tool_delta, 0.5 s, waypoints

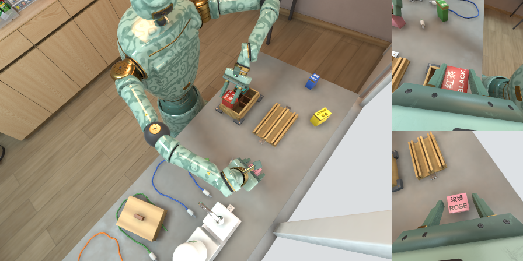R 97 807 212, 52 76 39, 60 0 -80, 68. L 15 766 531, -47 69 -54, -76 0 65, 52. Base. Camera 870, -15 89 44, 99 17 0

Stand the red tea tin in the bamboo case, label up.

R500500500 L476500522500500500492 B500500500
